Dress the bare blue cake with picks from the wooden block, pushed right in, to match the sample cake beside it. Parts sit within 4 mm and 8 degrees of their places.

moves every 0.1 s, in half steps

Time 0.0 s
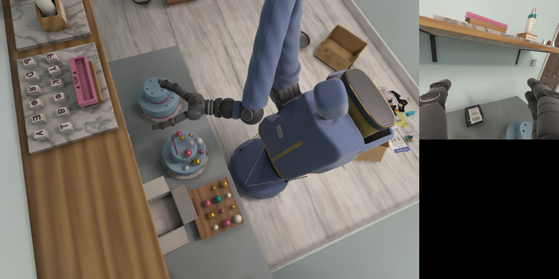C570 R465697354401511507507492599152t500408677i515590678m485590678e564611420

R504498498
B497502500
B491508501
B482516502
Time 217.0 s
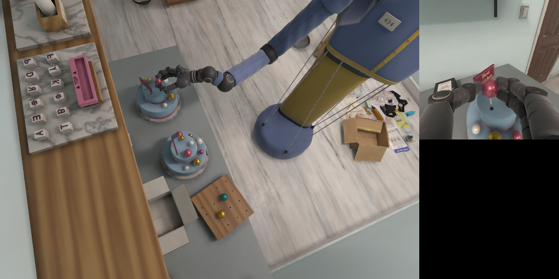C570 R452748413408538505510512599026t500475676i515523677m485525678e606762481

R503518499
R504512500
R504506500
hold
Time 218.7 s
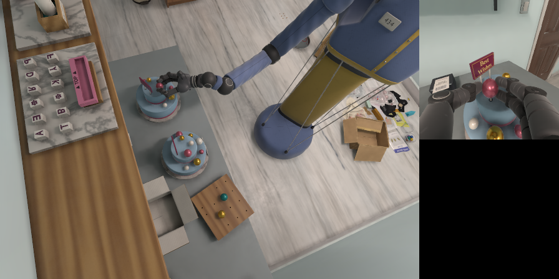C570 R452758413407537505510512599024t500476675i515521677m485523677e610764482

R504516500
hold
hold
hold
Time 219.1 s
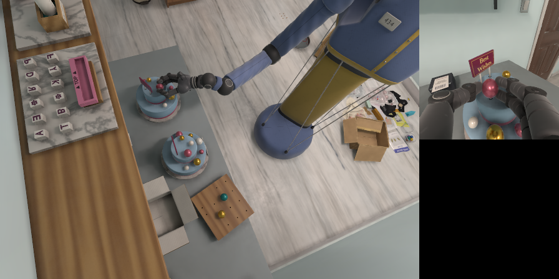C570 R452759413407537505510512599024t500476675i515521677m485523677e610764482

R502502501t500514495i500490497m500488496
R502498501t500501500i500499500m500499500
Rt500499500i500501500m500501500
R504496500t500498500i500503500m500502500
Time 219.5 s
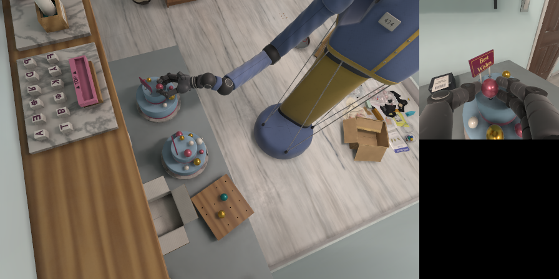C570 R452759413407537505510512599029t500473676i515524678m485526678e610764481

R514482499t500498500i500503500m500503500e497498505
R524466499t500494500i500507500m500506500e498498508
R529458499508496498500t500493500i500508500m500506500
R526462500518490497500t500495500i500506500m500505500
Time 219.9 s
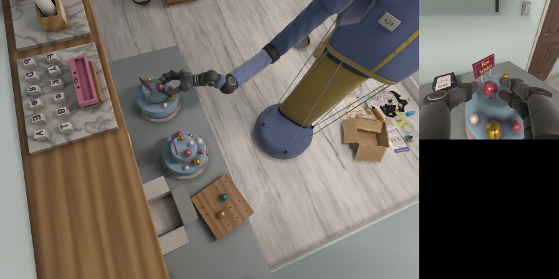C570 R456753413408538504508508599042t500466676i515531678m485532678e610764483

R517468499526486495500m500502500
R512474500532484494500
R506474501535484493500
R502476501535482496500e457476539
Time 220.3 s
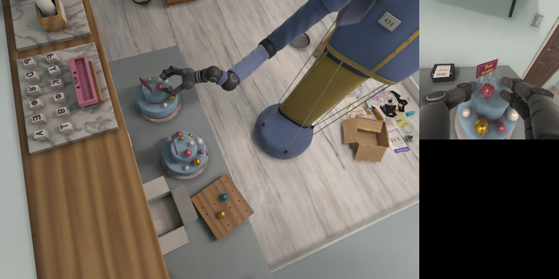C570 R458749413409541503496485599045t500466676i515532678m485533678e604761489

R497476501534482495500e453472542
R492480502534482495500
R487484499535482493500
R482492498534484495500
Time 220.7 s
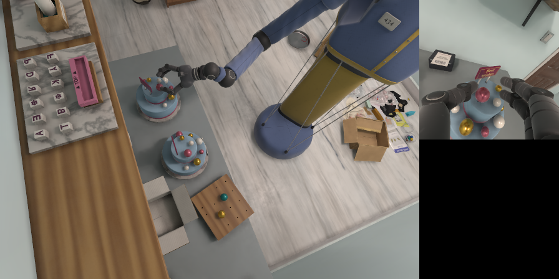C570 R455746413410543502483461590045t500466676i515532678m485533678e594755497

R479504499521490496500
R478512501
R488508500
R500500500
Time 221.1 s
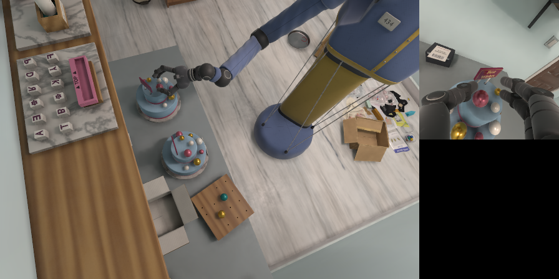C570 R451748413410544502480455587045t500466676i515532678m485533678e591753498

hold
R504496500
Rt500504500i500497500m500496500
Ri500496500m500495500
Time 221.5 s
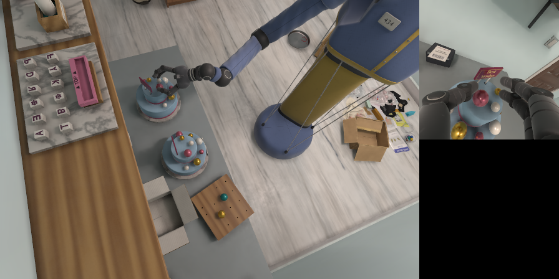C570 R451748413410544502480456587041t500468676i515531678m485531678e592753498

Rt500504500m500495500
Rt500504500i500496500m500495500
Rt500504500i500496500m500495500
Rt500504500m500495500
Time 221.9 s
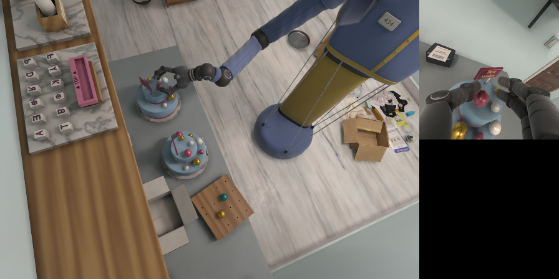C570 R451748413410544502480456587032t500472676i515527678m485526678e592753498

Rt500504500i500496500m500495500
Rt500504500i500496500m500495500
Rt500504500m500495500
Rt500504500i500496500m500495500
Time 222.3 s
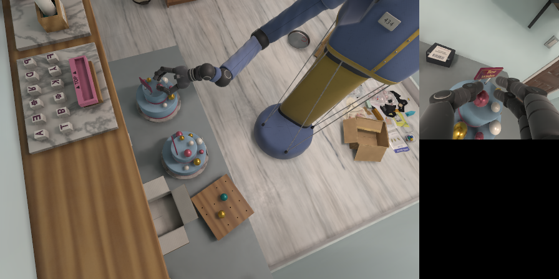C570 R451748413410544502480456587021t500478676i515522677m485519678e592753498

Rt500504500m500495500
Rt500504500i500496500m500495500
Rt500504500i500496500m500495500
Rt500504500
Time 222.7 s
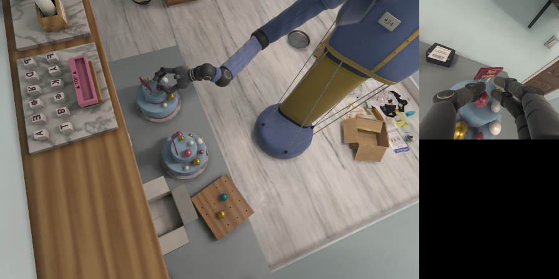C570 R451748413410544502480456587011t500482676i515518678m485514678e592753498

Rt500504501i500496501
Ri500496501
Rt500499500i500499500
Rt500501500i500497500
hold
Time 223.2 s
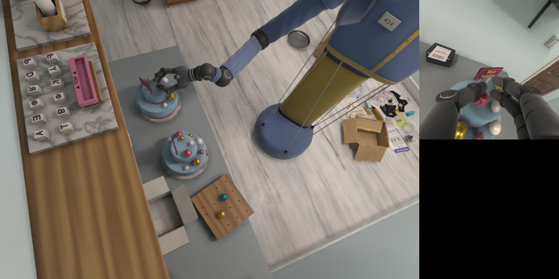C570 R451748413410544502480456587006t500485677i515514678m485512678e592753498

R503504499502500501500i500498500
R503514499e505502503
R504518500
R503516502
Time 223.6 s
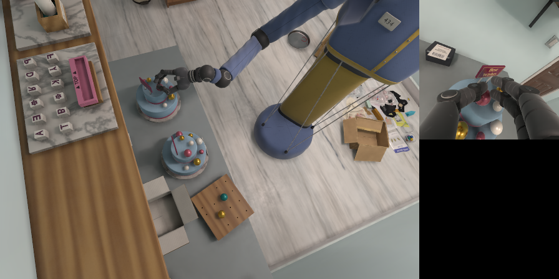C570 R451751412410544502480455587004t500486677i515513678m485512678e592753499

R503514502
R503518502
R502524501t500497501
R502526501
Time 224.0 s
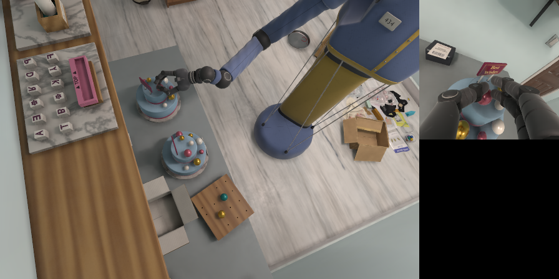C570 R452753412410543502480455587002t500489676i515513678m485514678e594754498

R502522501t500496501
R503518502t500495501m500497499
R503512502
R503508502t500494502
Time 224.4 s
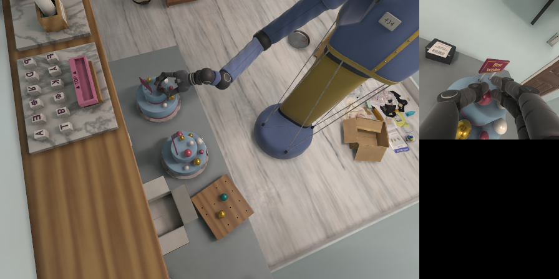C570 R451756412410543502480455587002t500488675i515513678m485514678e595755498

R503496502m500496499
R504482500t500494503e492496505
R504470500t500494503e487492506
R507462500t500497501e486492503
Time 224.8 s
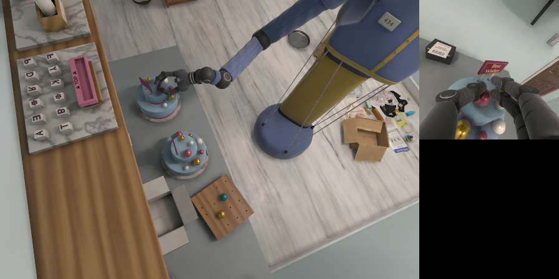C570 R451755413410544502480455587006t500483677i515513678m485511678e594754499

R507472500t500502499m500501500e493496500
Rt500504499
hold
hold
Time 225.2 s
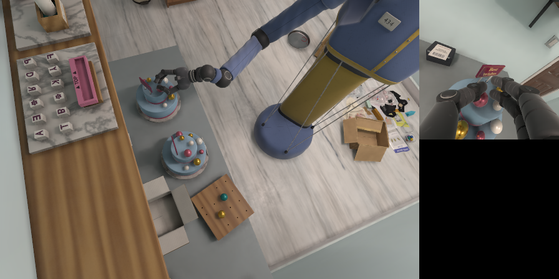C570 R452751413410544502480455587004t500485677i515513678m485512678e592753499

R518494502
R535494505
R548502510500498500500
R555512517e535508535
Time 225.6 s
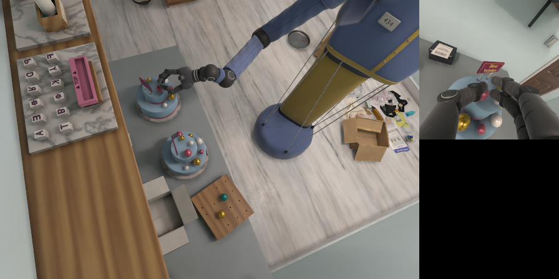C570 R457751414410544501479455587004t500486677i515513678m485512678e595754502

R553528528500498500500e544508543
R544546536e551510548
R530564542e554510545
R516570543e549508539
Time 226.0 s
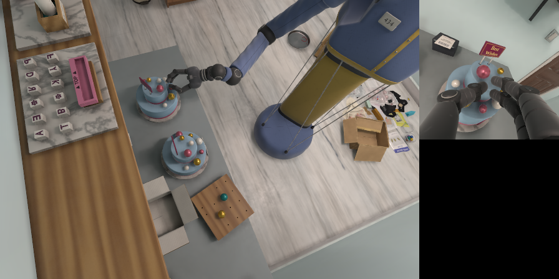C570 R466759420410544500478455587004t500486677i515513678m485512678e605756511

R503568537499502502500e537506527
R494558529e524504515
R487544520e512502507
R488530512e503500502
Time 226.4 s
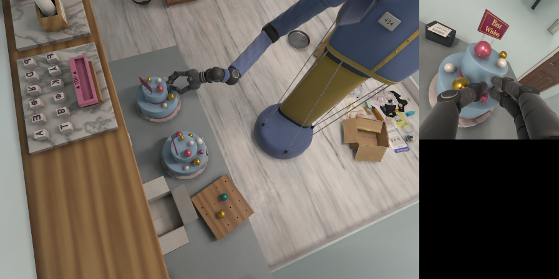C570 R465774427410544501480455587004t500486677i515513678m485512678e611757515

R496520507500500500500
R501514503
R503512502
R503512499
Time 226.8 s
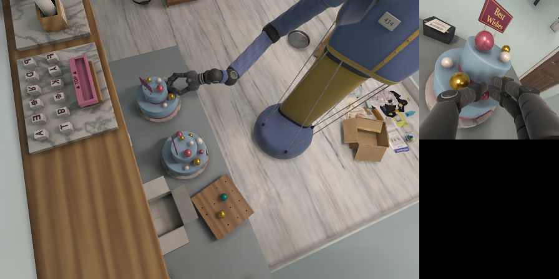C570 R463778428410544501480455587004t500486677i515513678m485512678e612757515

R503514499
R503518502t500499500
R503516502m500499500
R503512502
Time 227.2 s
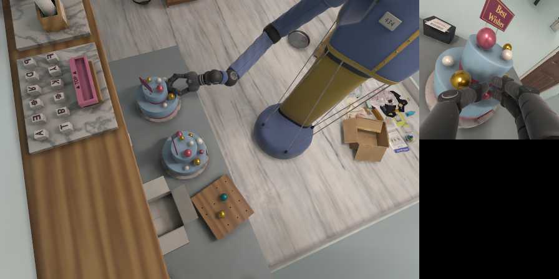C570 R464780428410543501480455587003t500489676i515513678m485515678e612758515

R503498502t500496501m500497500
R503486502m500496499e492496505
R509476501t500496501m500496499e491494506
R514470499m500497499
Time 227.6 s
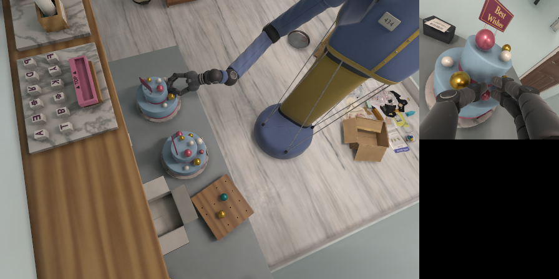C570 R464778428410544501480455587005t500485677i515513678m485512678e612757516

R513476501t500500501m500499500
Rt500501500m500501500
Rt500502500
hold
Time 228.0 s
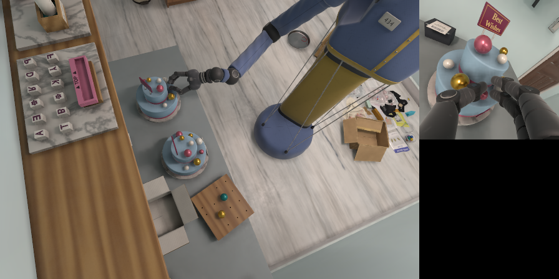C570 R465775428410544501480455587005t500485677i515513678m485512678e612757516

hold
R503496499
hold
R504496498
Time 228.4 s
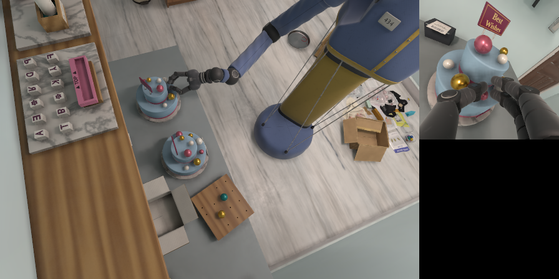C570 R465775428410544501480455587004t500486677i515513678m485513678e612757516

hold
hold
hold
R512484500t500492500i500508500m500508500
R525472501t500483500i500516500m500516500
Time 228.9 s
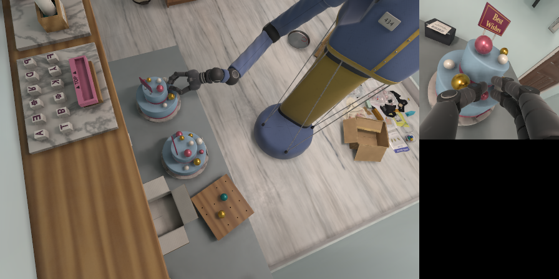C570 R466775428410544501480455587007t500484677i515514678m485514678e612757516

R542464505496498500500t500477500i500523500m500523500
R558464510491496499500t500480500i500521500m500521500e534498537
R575470516488494500500e553494556
R586480520487492502500e568492565
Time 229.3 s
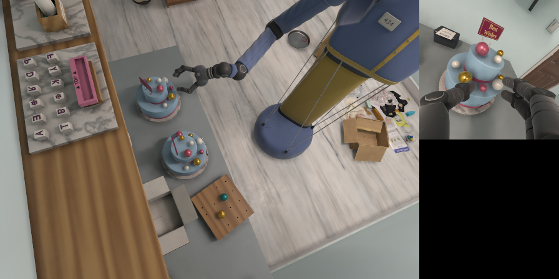C570 R477768430410544497477460589055t500460677i515538678m485538678e619757524

R589490515487492502500e573490561
R580496507490494501500e561492549
R562494503e545494530
R545494499497498501500e530498516
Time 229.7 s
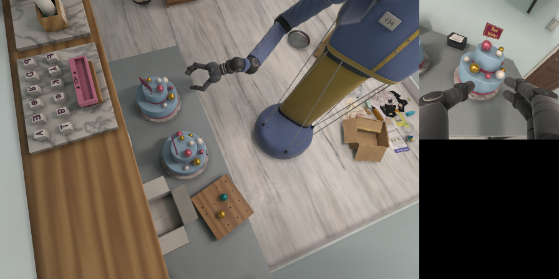C570 R493767432411544490473466590059t500459677i515540678m485540678e632755533

R524494499e514500508
Re504500505
hold
hold
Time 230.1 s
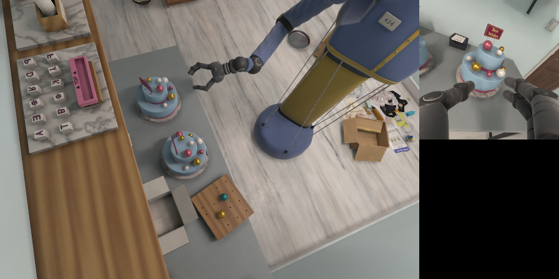C570 R496767432411544489473467590059t500459677i515540678m485540678e634756534

hold
hold
hold
hold
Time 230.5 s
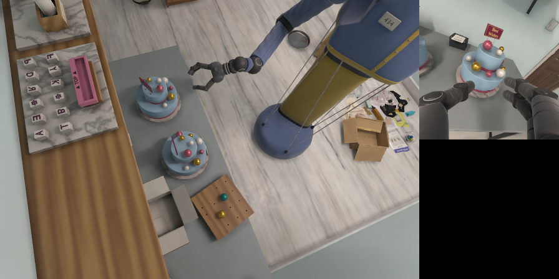C570 R496767432411544489473467590059t500459677i515540678m485540678e634756534

hold
hold
hold
hold
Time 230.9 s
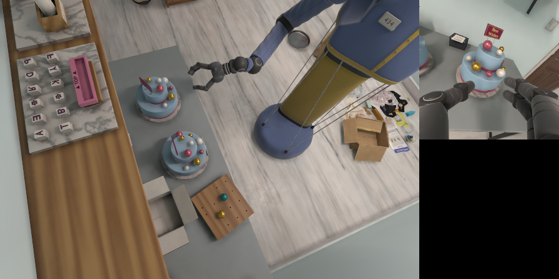C570 R496767432411544489473467590059t500459677i515540678m485540678e634756534

done
